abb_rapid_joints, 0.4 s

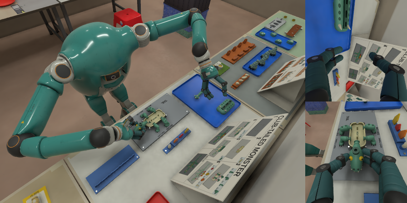R joints 74 72 -35 114 114 -61 47, 465 -87 53, -5 77 -64, 100 5 -1, 28, tips 0 -23 145, 12 22 146, -12 22 146. L joints 100 97 -62 122 -118 53 67, 614 289 132, 76 -12 -64, 65 10 75, 64, tips 0 41 145, 12 -40 146, -12 -40 146. Torso joints 331. Base. Camera 795 -324 777, -44 42 -79, 67 74 3
T_ROB_R: MoveAbsJ [73.6,72.0,-34.9,114.5,114.4,-61.5,46.8], vmax, fine, tool0;
T_ROB_R: g_MoveTo 28.4;
T_ROB_R: Set_thumb [0.0,-23.4,145.5];
T_ROB_R: Set_index [11.5,21.7,146.4];
T_ROB_R: Set_middle [-11.5,22.5,146.5];
T_ROB_L: MoveAbsJ [100.1,97.4,-62.0,121.7,-117.7,53.1,67.3], vmax, fine, tool0;
T_ROB_L: g_MoveTo 63.7;
T_ROB_L: Set_thumb [0.0,40.8,144.9];
T_ROB_L: Set_index [11.5,-40.1,146.2];
T_ROB_L: Set_middle [-11.5,-40.0,146.1];
Set_torso [331.3];
Set_base [0.0,0.0,0.0];

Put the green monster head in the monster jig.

T_ROB_R: MoveAbsJ [73.2,71.0,-35.7,113.2,114.4,-62.3,45.5], vmax, fine, tool0;
T_ROB_R: g_MoveTo 13.6;
T_ROB_R: Set_thumb [0.0,-13.5,143.0];
T_ROB_R: Set_index [11.5,15.5,144.9];
T_ROB_R: Set_middle [-11.5,15.4,144.4];
T_ROB_L: g_MoveTo 64.0;
T_ROB_L: Set_thumb [0.0,41.0,144.9];
T_ROB_L: Set_index [11.5,-40.1,146.1];
